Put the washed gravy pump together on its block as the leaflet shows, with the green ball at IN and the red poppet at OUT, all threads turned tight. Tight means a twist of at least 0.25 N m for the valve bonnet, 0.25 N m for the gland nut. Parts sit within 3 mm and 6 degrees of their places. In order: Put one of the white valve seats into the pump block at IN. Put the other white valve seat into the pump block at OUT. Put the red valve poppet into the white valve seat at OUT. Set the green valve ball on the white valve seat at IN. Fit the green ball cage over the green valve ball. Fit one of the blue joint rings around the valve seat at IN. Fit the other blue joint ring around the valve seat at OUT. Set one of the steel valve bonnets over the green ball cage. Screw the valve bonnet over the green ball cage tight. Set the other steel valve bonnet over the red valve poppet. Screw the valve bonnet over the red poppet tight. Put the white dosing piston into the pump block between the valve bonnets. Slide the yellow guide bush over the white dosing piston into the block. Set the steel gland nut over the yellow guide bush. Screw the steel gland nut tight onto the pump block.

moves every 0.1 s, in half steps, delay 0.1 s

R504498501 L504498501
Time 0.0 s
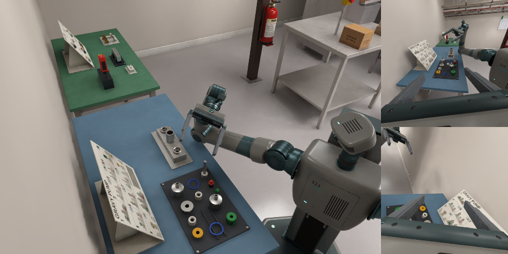C541 R505691440468532411409464520128e515748529 L572697331445531578580491560128e657746286

B498498499
B492492497
B483484494
B475477491
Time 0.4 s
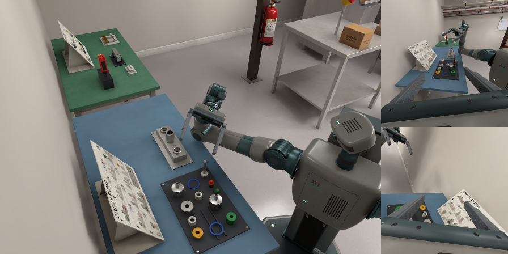C541 R505691445467532411409464521128e516748535 L571698335446531578580491559128e655746291

B468470488
B462465486
L500500500 B457460484
R502498501 B453457483
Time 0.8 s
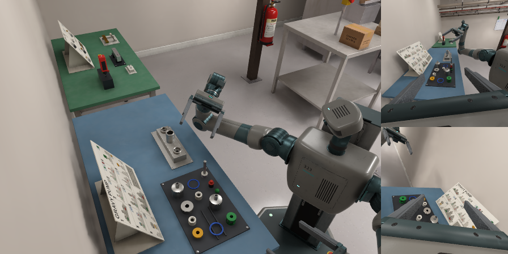C541 R505691474464532412410464525128e519748562 L566697361449531580583491556128e649746313

B451455482
B451455481
B452456482
B455458483
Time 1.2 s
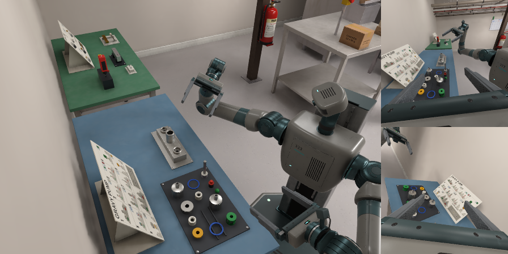C541 R506691511459531414411465529128e525748598 L561697395453531583585491551128e641746342

B459462484
B464467486
B470473489
B478480492
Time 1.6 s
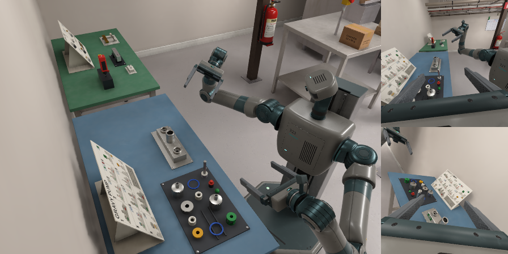C541 R509691539455531416413464533128e531748624 L559697421457531585587491548128e636746364

B486487495
hold
hold
hold
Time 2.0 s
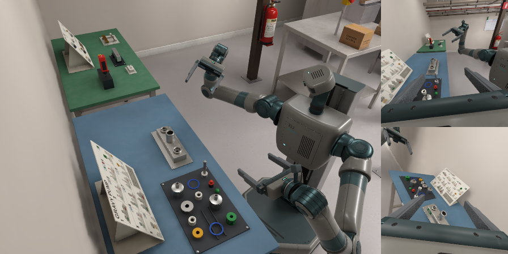C541 R509691544455532417413464534128e532747630 L558698426458531585588491547128e635746369

hold
hold
hold
hold
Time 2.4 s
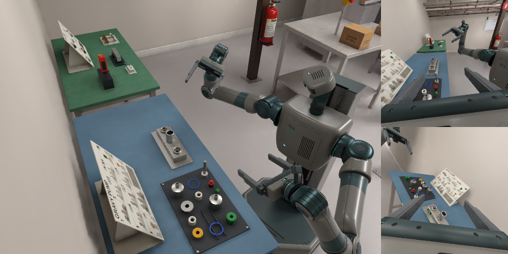C541 R509691545455531417413464534128e532748630 L558697426458531585588491547128e635746369

hold
hold
R504494501 L504494501
R504486501e500488500 L504486501e497488501
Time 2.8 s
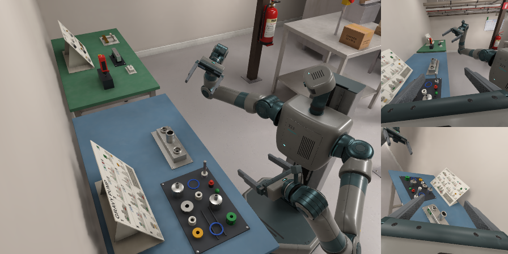C541 R509691545455532417413464534128e532748630 L558697426458531585588491547128e635746369

R504474501e500478500 L504476501e497478501
R504464499e500468500 L504464499e500466500
R504456499e500458500 L504456499e500458500
R503446499e500450500 L503446499e497448501
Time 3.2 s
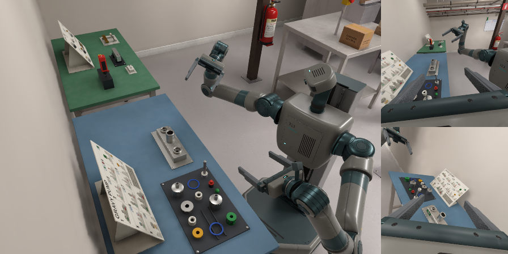C541 R509685545455532417413464534128e532743630 L559692426458531585588491547128e635741369

R503436499e499440502 L502438501e496440501
R502434501e499436502 L502436501e496438501
R504438501e499442502 L504440501e497444501
R504444501e500448500 L504444499e497448501
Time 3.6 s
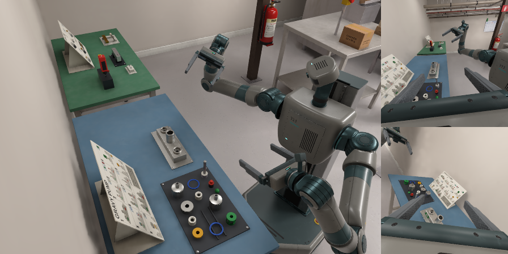C541 R509675545455532417413464534128e532732631 L558682426458531585588491547128e635731369

R504446499e500450500 L504446499e499448502
R504442499e500446500 L504442499e497444501
R504440499e500444500 L504442499e498444499
R504444499e500446500 L504444499e498446499
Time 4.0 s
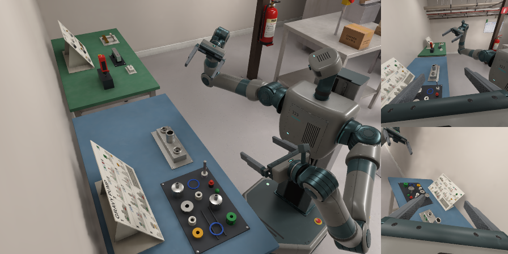C541 R509666545455532417413464534128e532723631 L558673426458531585588491547128e635722369

R503448499e500450500 L502448501e498450499
R503452499e500456500 L502452501e499454502
R502448501e500452500 L502450501e499452502
R504448501e500452500 L504448499e499450502
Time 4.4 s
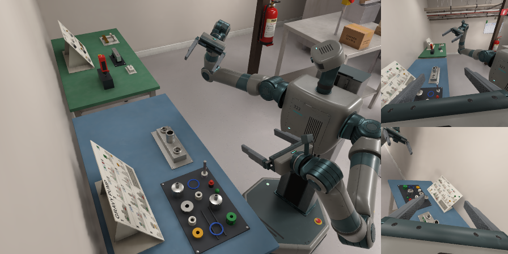C541 R509657544455532417413464534128e532714631 L558664426458531585588491547128e635713369

R504448501e500452500 L504448499e499450502
R504446499e500450500 L504446499e499448502
R504442499e500446500 L504444499e497446501
R504442499e500444500 L504442499e497444501
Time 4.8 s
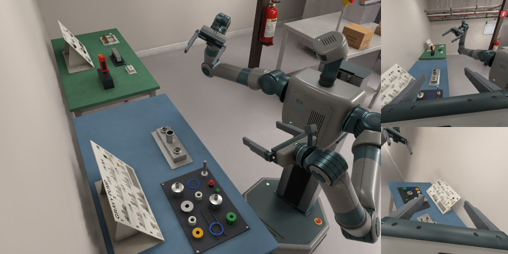C541 R509648545455532417413464534128e532705630 L558655426458531585588491547128e635704369

R504442499e500444500 L504442499e497444501
R504442499e500446500 L504444501e500444500
R504440499e500444500 L504442501e498444499
R504446499e500448500 L504446501e500448500
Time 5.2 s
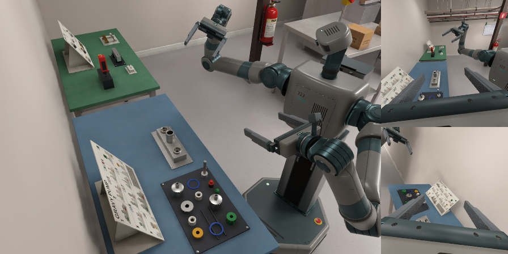C541 R509640545455532417413464534128e532698631 L558647426458531585588491547128e635697369

R504448499e500452500 L504448499e497450501
R504446501e500450500 L503446499e497448501
R504446501e500450500 L503446499e497448501
R504446501e500448500 L504446499e497448501
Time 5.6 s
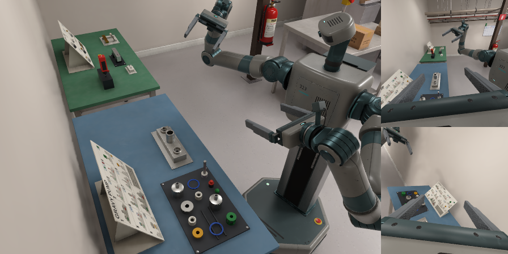C541 R509630545455532417413464534128e532687630 L558637426458531585588491547128e635686369

R504446499e500450500 L504448499e497450501
R503448499e500452500 L504450499e499452502
R504454499e501456498 L504454499e502454501
R504462499e503466499 L504462501e502462501
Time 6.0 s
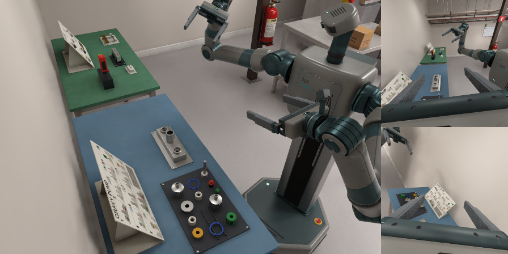C541 R509621545455532417413464534128e532679630 L558628426458531585588491547128e635677369

R504472499e503476499 L504472501e502472501
R504482499
hold
hold
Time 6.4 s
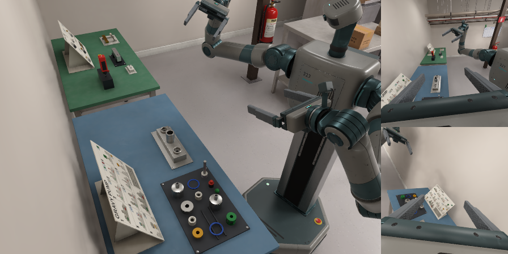C541 R509618545455532417413464534128e532676630 L558625426458531585588491547128e635674369

hold
L504496499
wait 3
R501500498
R497504497499500497500
R489508494499502496500
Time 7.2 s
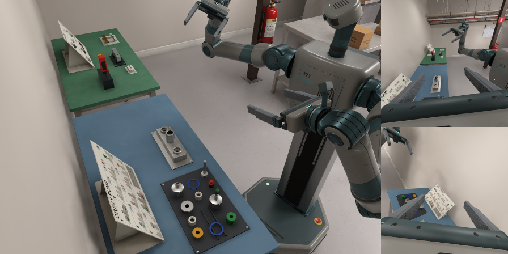C541 R509618544455532417413464534128e532676630 L558625426458531585588491547128e635674369

R484514492498502493500e496512492
R476520490499504491500e493518489
R469528485498504489500e489524482
R462536481498504487500e491526482
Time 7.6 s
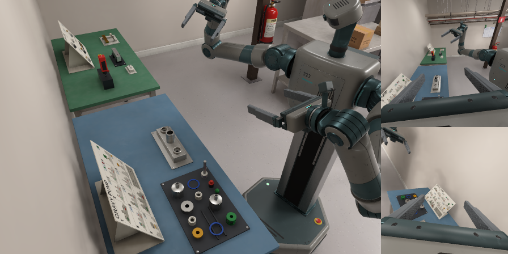C541 R505621543455533417412469535128e531678629 L558625426458531585588491547128e635674369

R458544475499504485500e493530483
R453552471498504482500e493534478
R451560464498506480500e487536470
R449570459499506478500e487542466
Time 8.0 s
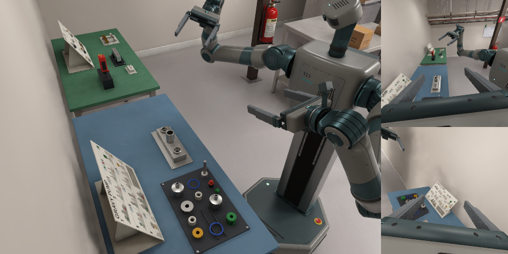C541 R497630539457536418410478538128e530684625 L558625426458531585588491547128e635674369

R447576450502506477500e483542462
R448584442502504477500e486544461
R453590435502504477500e485544457
R455598427504504476500e483546452
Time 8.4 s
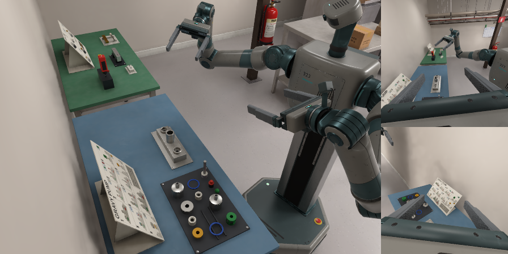C541 R488643530460543419409490540128e527691618 L558625426458531585588491547128e635674369

R462604419506502477500e482546447
R468608410506502477500e482548441
R477612403507500479500e482548437
R485614397509500480500e482546435
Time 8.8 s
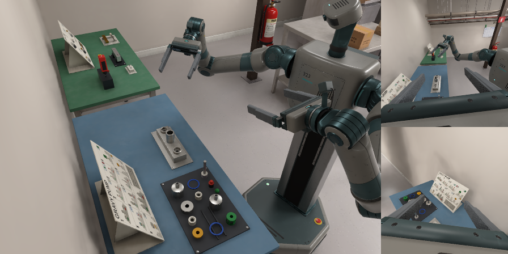C541 R480662516465551421409502541128e524699609 L558625426458531585588491547128e635674369

R495614392510498482500e482544430
R505612387512496485500e482540424
R515610384513494488500
R524606383515494488500
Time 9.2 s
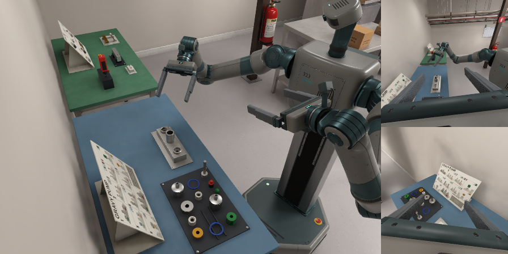C541 R479682497473559424409509540128e521706597 L558625426458531585588491547128e635674369

R534604385514494490500
R542598385513492492500e487528421
R547594389514492496500e488524424
R551586395513490498500e488518426
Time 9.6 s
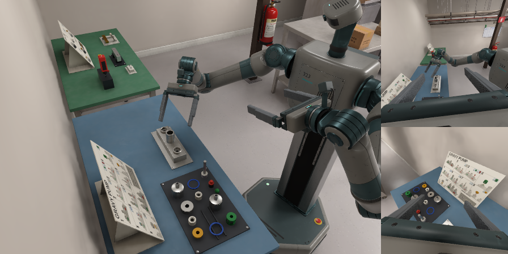C541 R484700478480567428408512537128e519711584 L558625426458531585588491547128e635674369

R556582401515490499500e490516427
R558574406513490500500e491514429
R557568414512490502500e492510432
R557562422511490504500e494510437
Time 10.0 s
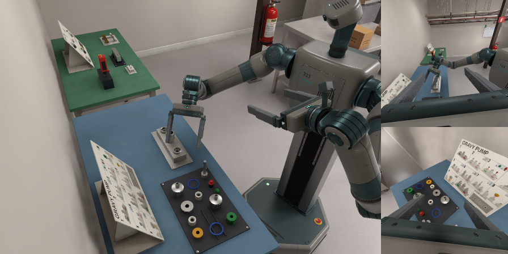C541 R492714460484573433406509533128e517714572 L558625426458531585588491547128e635674369

R553554432511490506500e495506441
R551546439509490505500e496504446
R547542449509490505500e497504453
R542534458507492505500e497502459
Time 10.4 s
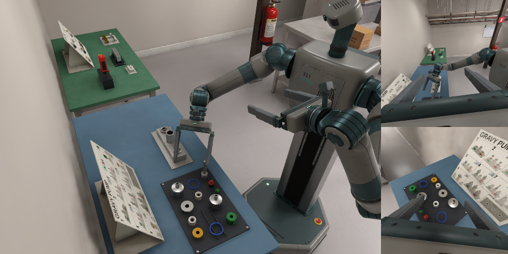C541 R501724448485576437404504528128e517715563 L558625426458531585588491547128e635674369

R538530464507492505500e498502463
R531522473505494504500e498500470
R522516478503496503500e500500477
R515510486
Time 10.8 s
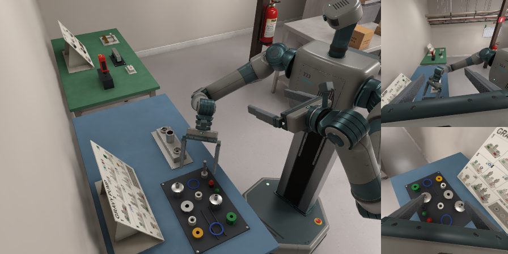C541 R507729442486579440403501524128e516715558 L558625426458531585588491547128e635674369

hold
hold
hold
hold
hold
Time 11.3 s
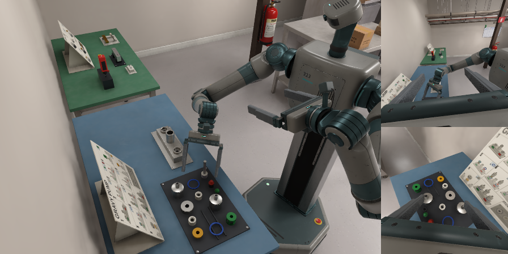C541 R508730441486579440403500523128e516715557 L558625426458531585588491547128e635674369

R504498501
R504496501
hold
R503496503
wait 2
R502498501
R502498501502500501487
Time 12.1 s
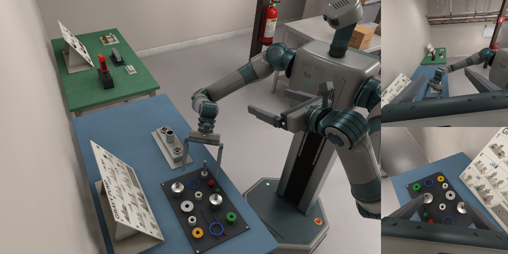C541 R508730441486579440403500523128e516715558 L558625426458531585588491547128e635674369

R502508501502498501500
R502522501502494501467
R502546501502490501500
R500570500502488501477
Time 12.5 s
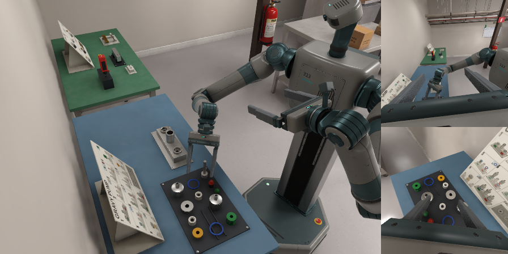C541 R508732441487579440402500521088e517715558 L559625426458531585588491547128e635674369

R500584500504486499500
R500586500504486499486
R502576501503488499500
R502564501502490501496
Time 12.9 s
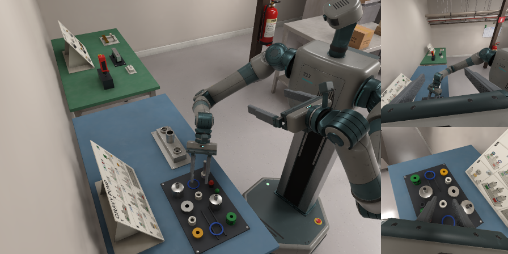C541 R508748441493581442401500513050e520719561 L558625426458531585588491547128e635674369

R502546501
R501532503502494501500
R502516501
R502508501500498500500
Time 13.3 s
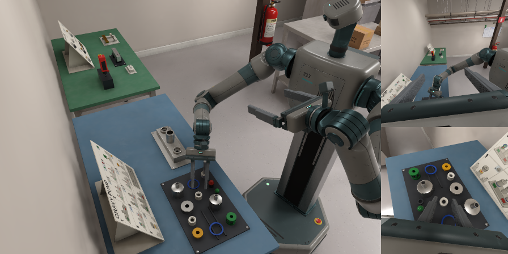C541 R508754441495581442400500509046e521721562 L558625426458531585588491547128e635674369

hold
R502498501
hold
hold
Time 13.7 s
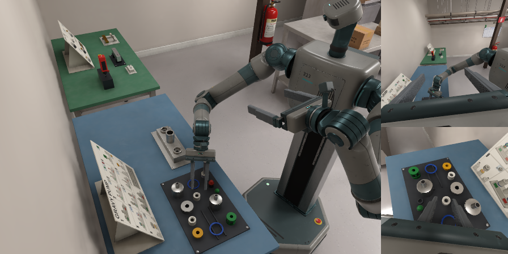C541 R508755441495581442400500509046e521721562 L558625426458531585588491547128e635674369

hold
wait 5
R500498500498508499500
R497498497497516501500
R491498495496528501500
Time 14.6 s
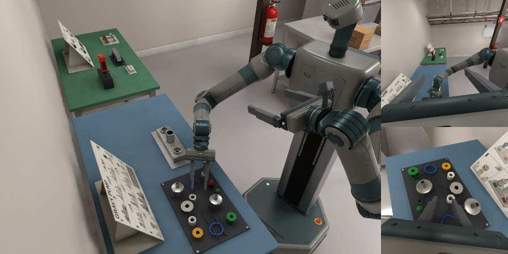C541 R508755441493581441401500512046e522722562 L558625426458531585588491547128e635674369

R488498492495536502500
R486496491493542502500
R486496491492544504500
R486498493492544504500
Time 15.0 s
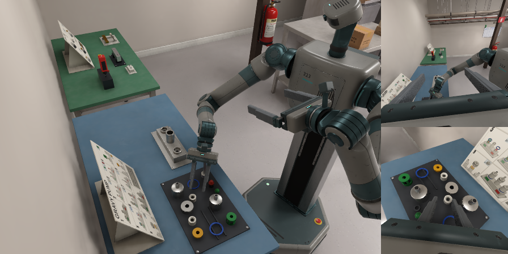C541 R505755439481579442405500531046e525725560 L558625426458531585588491547128e635674369

R487498494494542504500
R489498496497536503500
R491498497497528503500
R492498497497520501500
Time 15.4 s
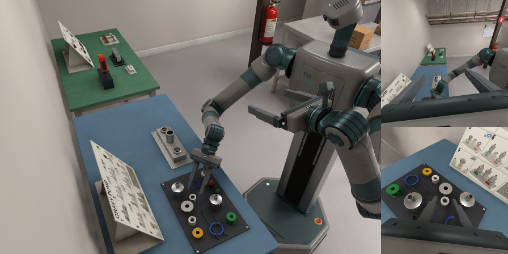C541 R503755438465577446416500554046e531732554 L559625426458531585588491547128e635674369

R496498499497514501500
hold
hold
hold
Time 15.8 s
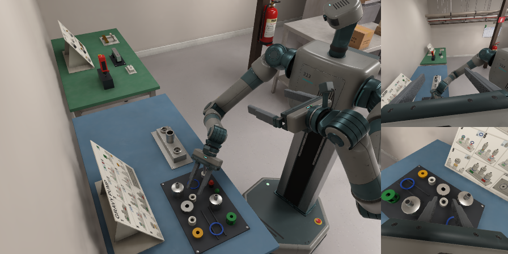C541 R502755438462576448419500559046e532733553 L559625426458531585588491547128e635674369

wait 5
R498506495
R491518489
R489530483
R487536483
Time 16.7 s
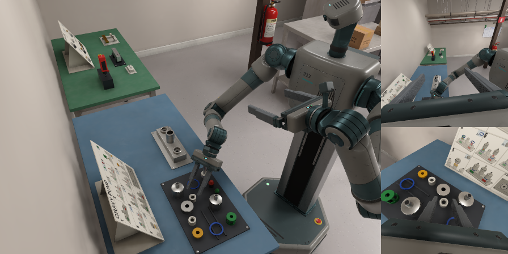C541 R501757436462576448419500559046e533734552 L559625426458531585588491547128e635674369

R492532487
R496524492
R501512498
hold
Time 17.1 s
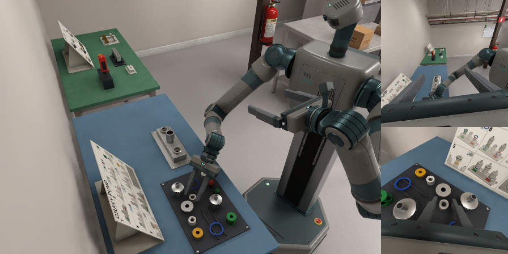C541 R500762434462576448419500559046e534734551 L558625426458531585588491547128e635674369

hold
hold
R502498501500500500460
R502498501500500500460
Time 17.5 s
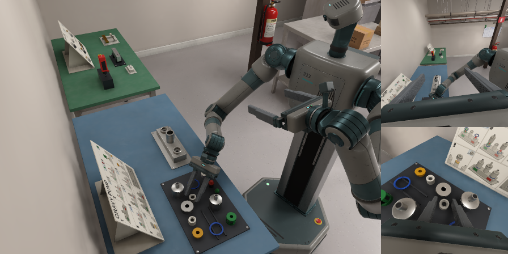C541 R500763434462576448419500559043e534735551 L559625426458531585588491547128e635674369

R502498501500500500460
R501498503500500500490
R501494503500500500490
R501478503500500500490
R501454503
